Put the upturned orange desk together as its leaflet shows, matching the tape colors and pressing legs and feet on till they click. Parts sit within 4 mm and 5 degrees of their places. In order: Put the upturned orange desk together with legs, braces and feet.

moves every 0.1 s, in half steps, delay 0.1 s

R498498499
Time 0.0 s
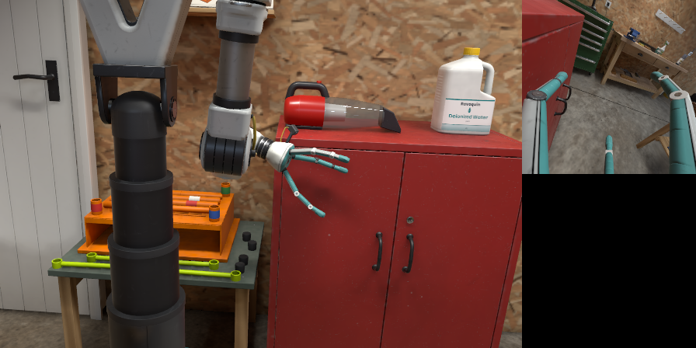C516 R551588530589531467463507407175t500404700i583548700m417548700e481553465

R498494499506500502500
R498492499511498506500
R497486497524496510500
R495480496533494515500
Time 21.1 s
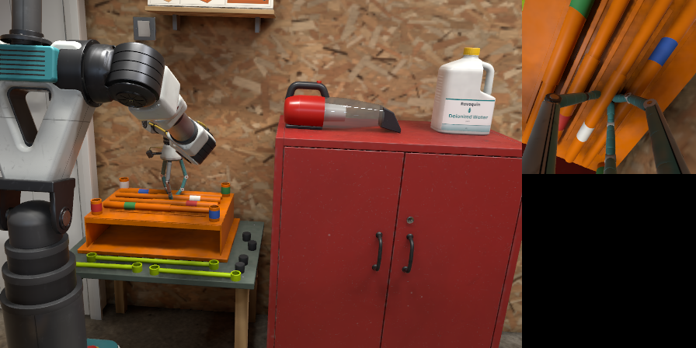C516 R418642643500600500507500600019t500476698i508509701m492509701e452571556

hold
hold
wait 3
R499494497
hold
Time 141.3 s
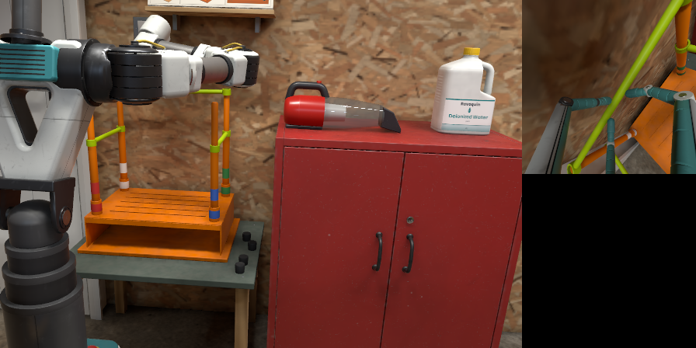C516 R418544667506569572494572431040t500500694i532522687m467524687e483516560

R501510498502498501500
R501512498
R501512498
R501510498
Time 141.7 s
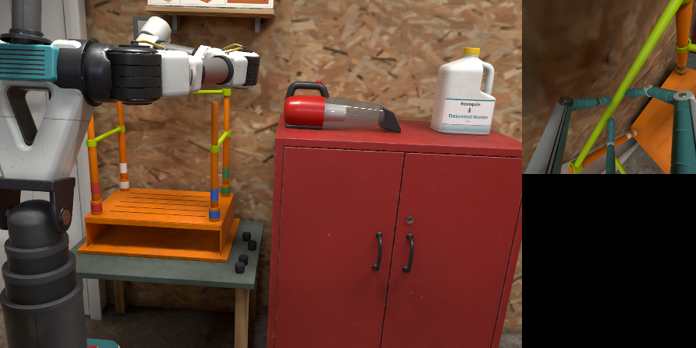C516 R418545667505569572495572431040t500500694i532521687m467524687e483517559

hold
R499502497
hold
hold
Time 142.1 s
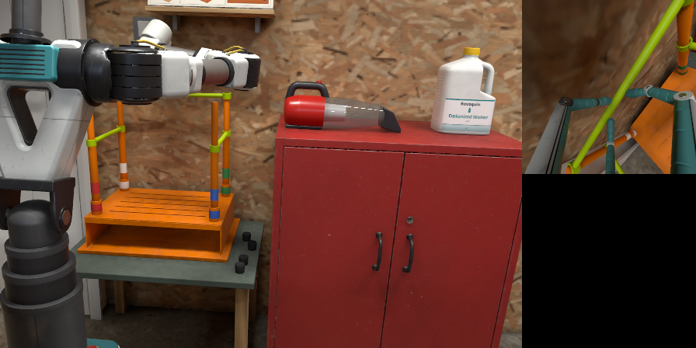C516 R418547667505569572495572431040t500500694i532522687m467523687e484518559

hold
hold
R499512497
R499528497
R499554497
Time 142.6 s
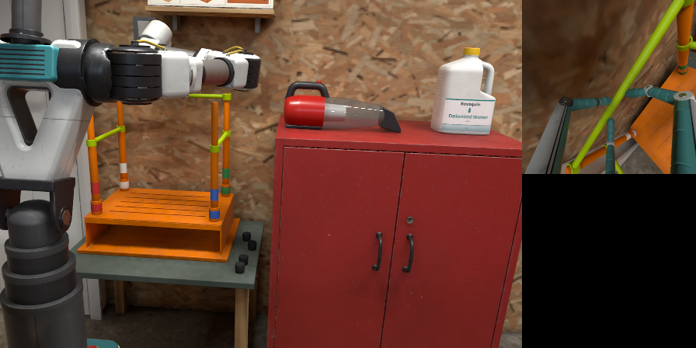C516 R418548667505569572495572431040t500500694i532522687m467523687e484519559

R499574497500502500500
R499588496
R499594497e504544495
R499590496
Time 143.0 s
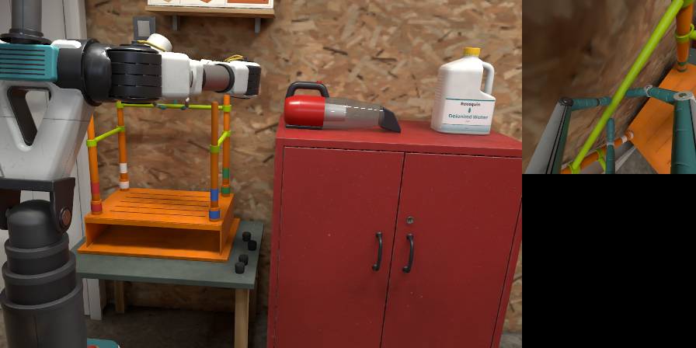C516 R418560667505569572494572431040t500500694i533522687m467523687e484524558

R499582496
R499562497
R499544497
R499526497
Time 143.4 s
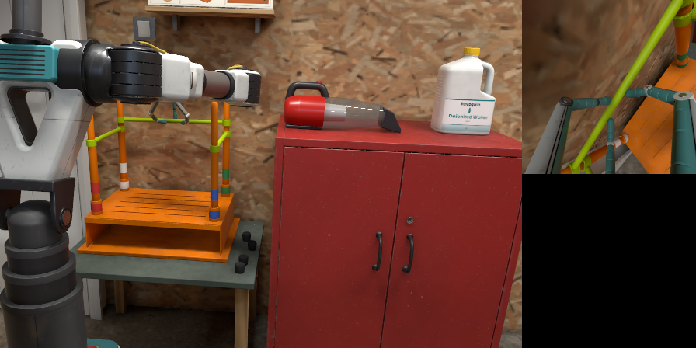C516 R418573667505569572494572431040t500500694i533522687m467523687e485530558

R499516496
hold
hold
hold
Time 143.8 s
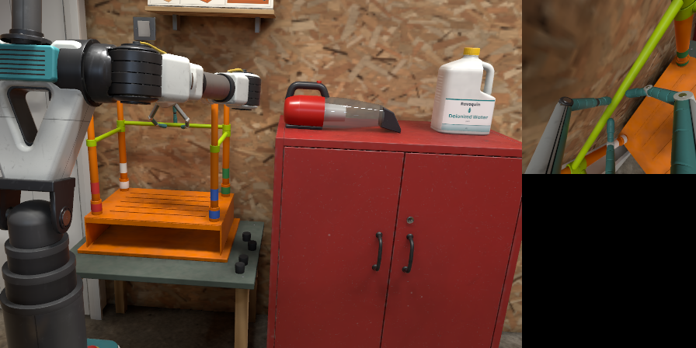C516 R418576667505569572494572431040t500500695i533522687m467523687e485532557

hold
R499498496t500465504i492493498m508492498
R499500496t500472503i484488495m516487495
R498500493t500484500i479486492m522485492
R497500495t500505497i485490494m516489494
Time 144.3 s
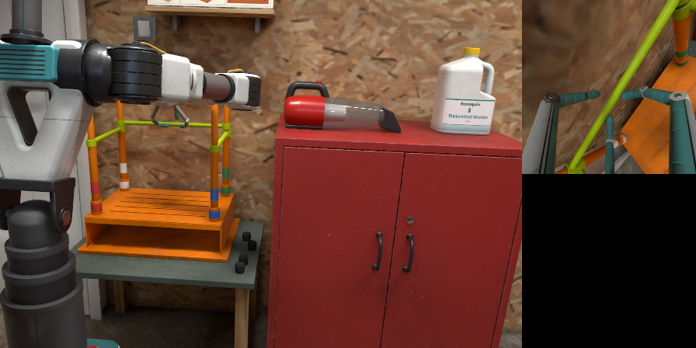C516 R418576667505569572494572431042t500472698i522514684m477516684e485533557

R497500495t500506497i494495497m507494496
R498498493t500500498i500499499m500498498
R498492487t500497499i503500499m498499499
R497484478t500496499i504501499m497500499
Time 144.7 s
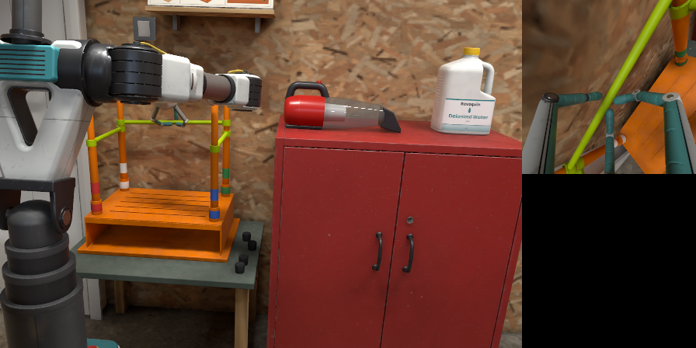C516 R418577666505569572494572431023t500478694i513509680m487509679e485533557

R494476465t500496499i505502503m495502503
R491472451499498502500t500496499i505503504m495503504
R488480439499498510500t500488493i516509506m484509506
R484496432500494519500i514508504m486508504
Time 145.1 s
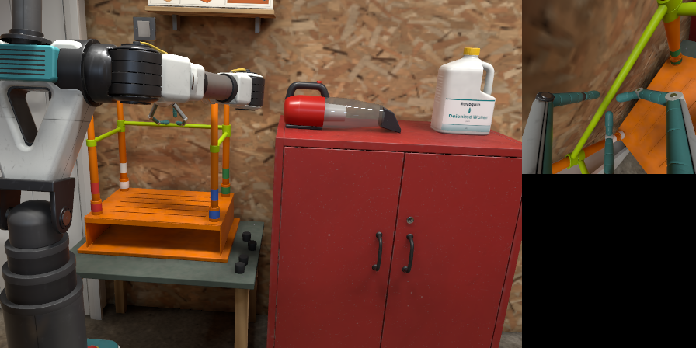C516 R417574662505569572494572431033t500473693i518511682m482511682e487532556

R480520424498492531500
R477540421498488539500
R474554418499486544500
R474560418499486548500
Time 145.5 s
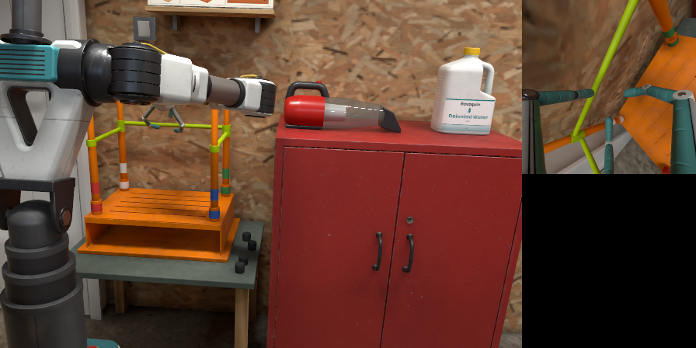C516 R414577649490569572485570430061t500463686i532519686m468519686e495536549

R472562418499486548500
R470562417499486550500
R470564415499484550500
R470564415499484550500
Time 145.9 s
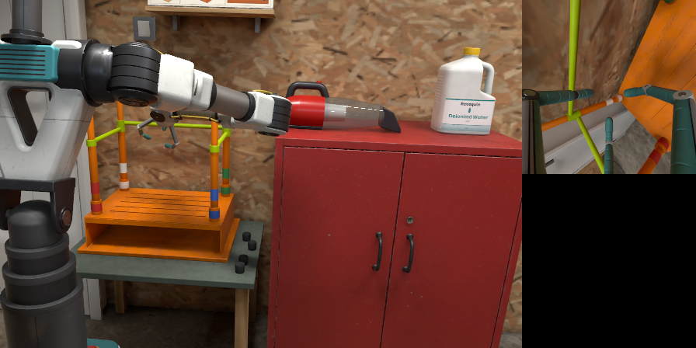C516 R408587637468564570473564429061t500463686i532519686m468519686e505545536

R470566417499484548500
R470566417499484548500
R476566417500488546500
R486566418498490546500
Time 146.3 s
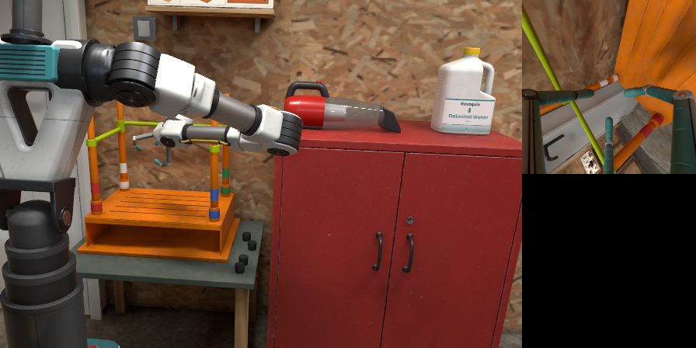C516 R403595625449555566464557426061t500463686i532519686m468519686e511554521

R500566416497496541500
R514564418494500538500
R531564417493508534500
R546562420491514529500
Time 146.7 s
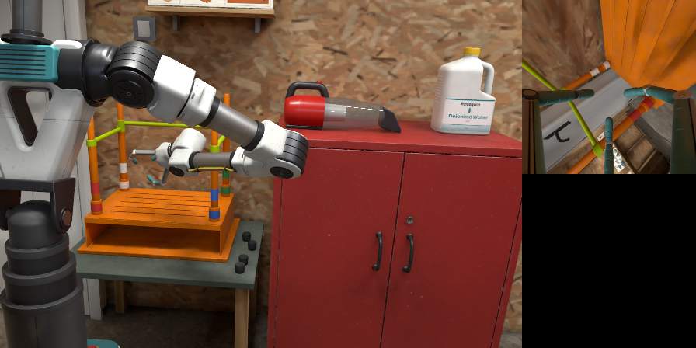C516 R402606611435541564453544424061t500463686i532519686m468519686e514564505

R565562422488522524500
R579560422486528519500
R594560423482532515500
R600558423481534513500
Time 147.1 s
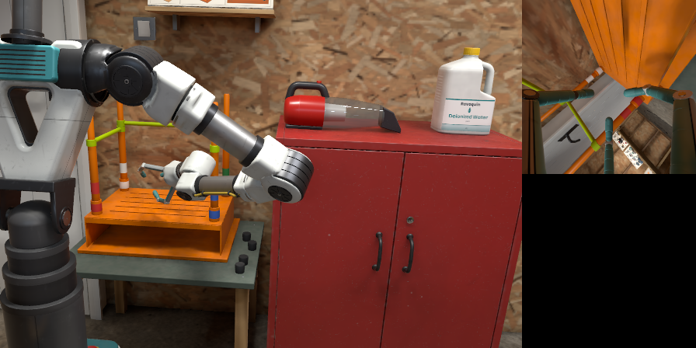C516 R412616599437538568440532427061t500463686i532519686m468519686e514571484

R606560425480536510500
R606558425480536510500
R605558427480538510500
R607558427479538508500
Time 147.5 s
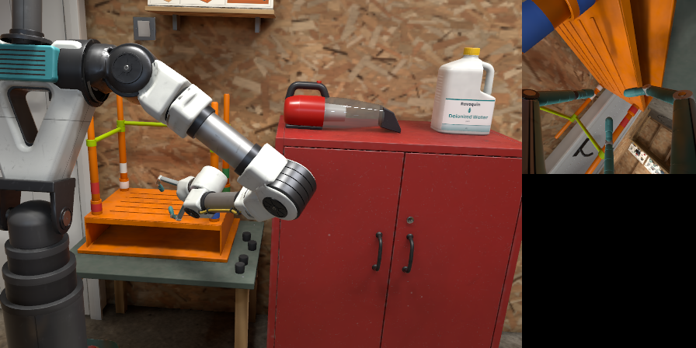C516 R429625588448542575425520437061t500463686i532519686m468519686e512572462

R606558431477538507500
R605556435477538505500
R604556439475540505500
R603556441474540502500
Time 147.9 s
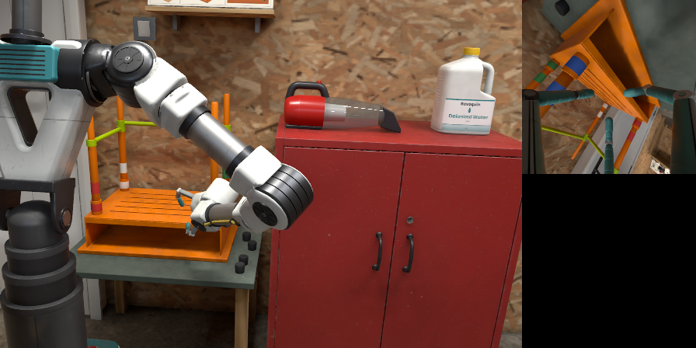C516 R447635578461549578413510451061t500463686i532519686m468519686e508570444

R604556445472542502500
R602554449473542500500e479490453
R602554451471542499500e482492463
R599554454471542499500e491492476
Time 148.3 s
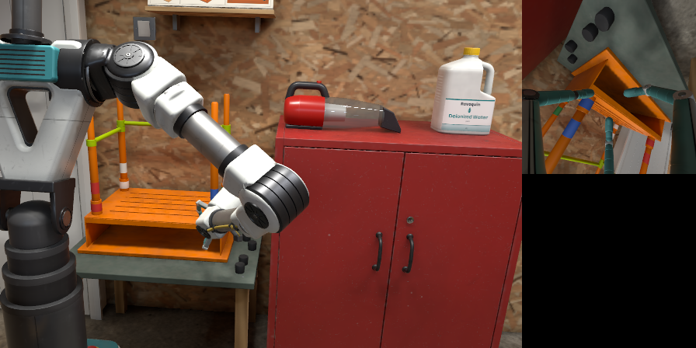C516 R464645570478560577405503470061t500463686i532519686m468519686e505568434

R588554461473536500500e495496488
R570554470477530499500e494506498
R547550485e492516506
R522546497
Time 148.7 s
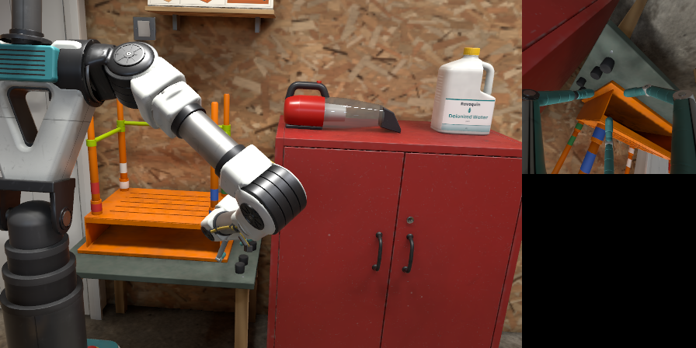C516 R479654564492571570401500488061t500463686i532519686m468519686e503567431

R508532501496504499500
hold
hold
R498500499
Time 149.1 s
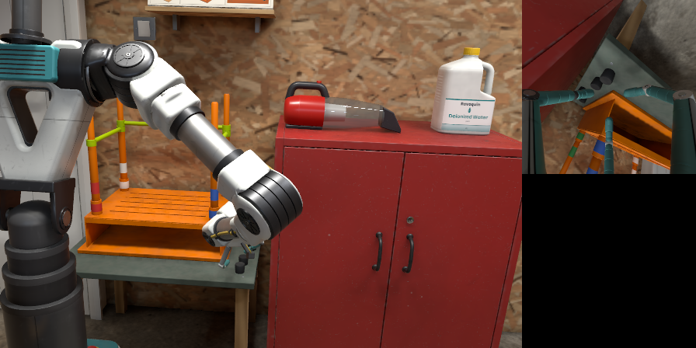C516 R481659564494572569400500491061t500463686i532519686m468519686e502570432

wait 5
R500496500
hold
hold
Rt500505504i493496504m507496504
hold
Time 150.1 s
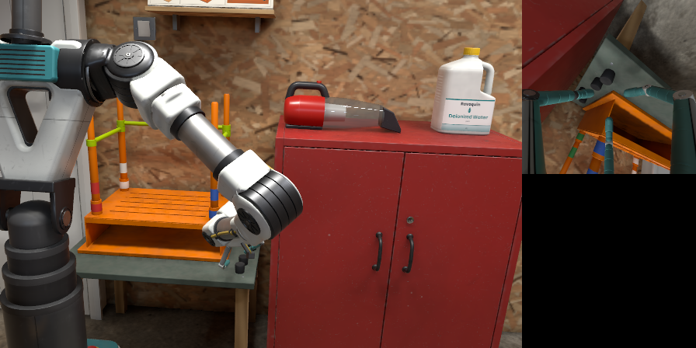C516 R481660564494572569400500491061t500463686i532519686m468519686e502570433

Rt500506504i493496504m507496504
Rt500500505i493496504m507496504
Rt500497505i493496504m507496504
R498498499t500494504i493496503m507495503
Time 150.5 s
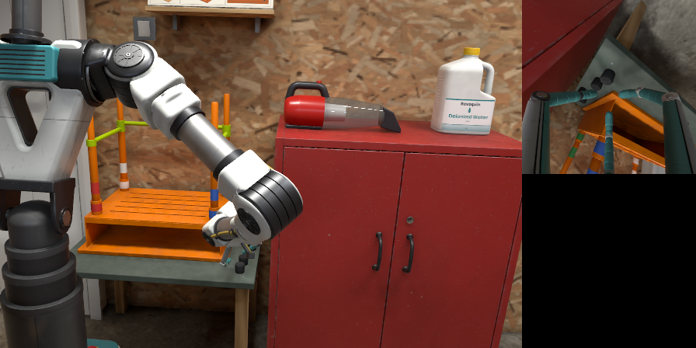C516 R481660564494572569400500491044t500467693i523513692m477513692e502570433

Rt500491504i492496503m507495503
Rt500491504i492496503m508495503
Rt500491503i493496503m507497503
Ri499499503m502499503
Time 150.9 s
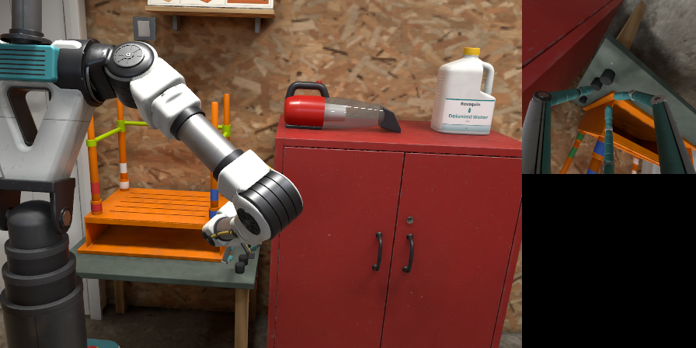C516 R481660564494572569400500491037t500456699i513508697m487507696e502570433

hold
Rm498501502
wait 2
R501512503
R502526507502502501500
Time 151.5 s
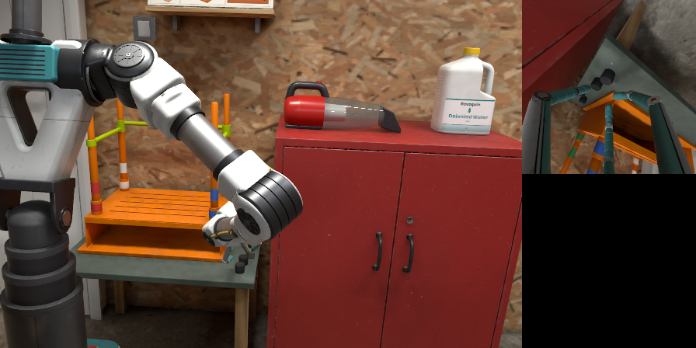C516 R481660564494572569400500491039t500453700i513508699m486508700e502570433

R503546511
R504558514
R502556513
R501548511
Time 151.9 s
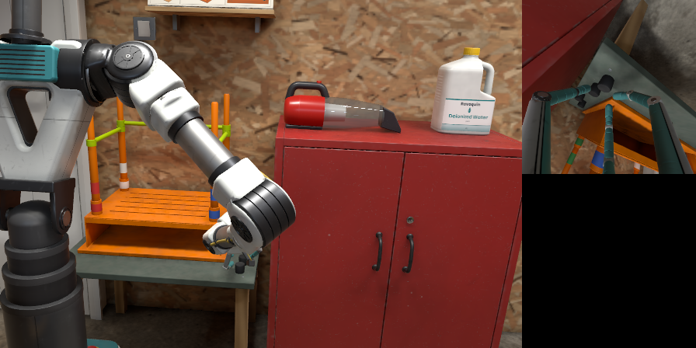C516 R482666566494572569400500492039t500453700i513508699m486508700e499575434

R499534508
R498524506
hold
hold
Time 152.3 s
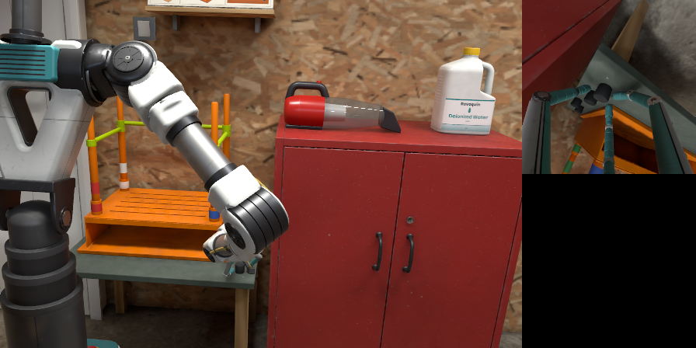C516 R482673567494572569400500492039t500453700i513508699m486508700e497579436

R500500500
hold
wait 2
Rt500515500i487492497m513492496
Rt500518499
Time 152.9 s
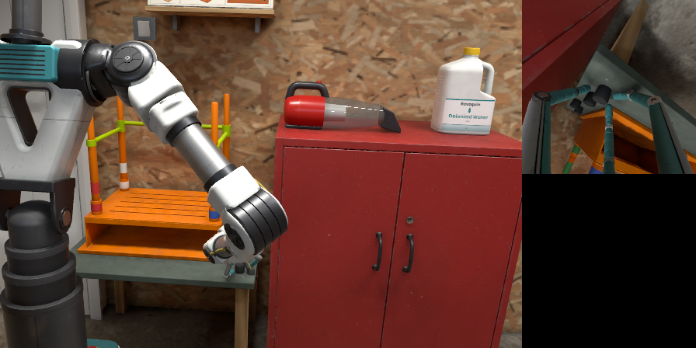C516 R482674567494572569400500492038t500453700i513508699m487508700e496580437

Rt500517499
Rt500517498i493496498m508495498
Rt500518497i489493495m513491495
Ri486488493m514488493
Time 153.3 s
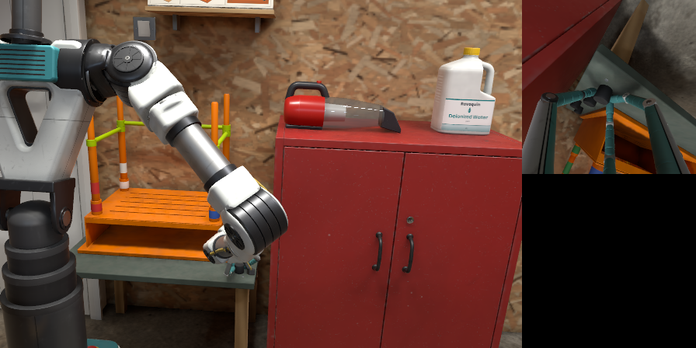C516 R482674567494572569400500492018t500466700i504505698m495505698e496580437

Ri486485492m515484491
Ri486483491m514481491
Ri487481490m513480490
hold
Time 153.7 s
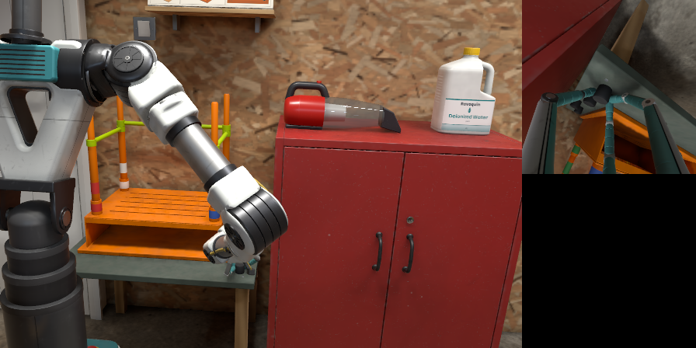C516 R482674567494572569400500492016t500464700i503502697m497502698e496580437

hold
R498486499
R498472499
R499450504
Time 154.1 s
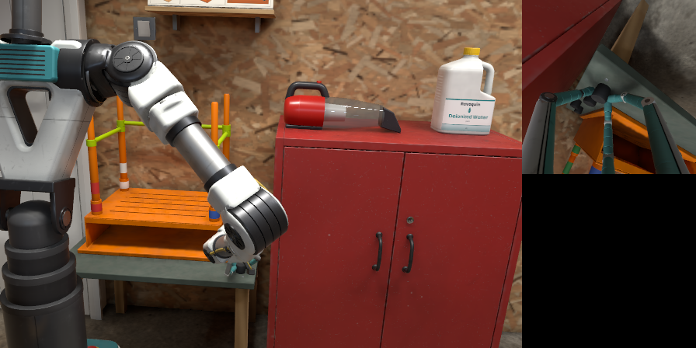C516 R482673567494572569400500492017t500462701i503499696m497500696e496580437

R500430513
R498410531
R500394552
R500384571
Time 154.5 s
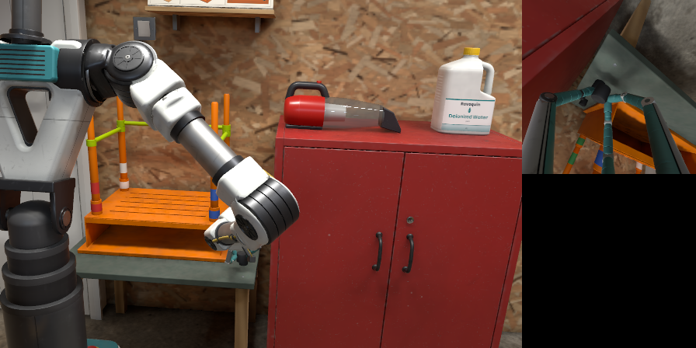C516 R482664569494572569400500492017t500462701i503499696m497499696e501575437

R501378582e569448572
R500374586
R499372588499502502500
R499372588
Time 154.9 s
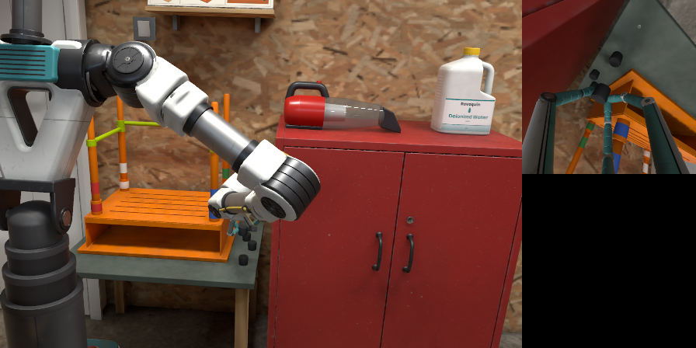C516 R483644583494572570400500492017t500462701i503499696m497499696e512567448

R499372588
R499372588
R499372588
R500372586e531446588
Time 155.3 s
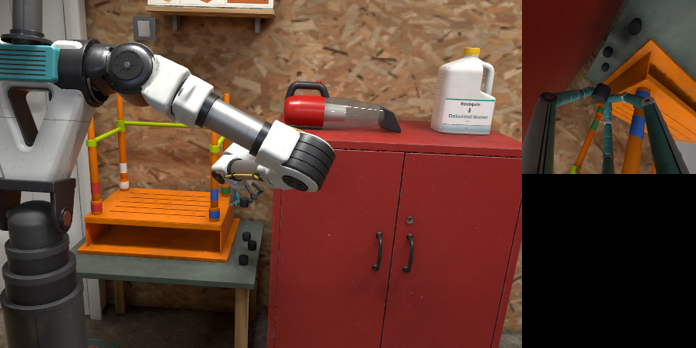C516 R483625597494572569400499493017t500462701i503499696m497499696e521557462

R500370586e520460582
R497368583499500502500e510476581
R495368580
R490366577
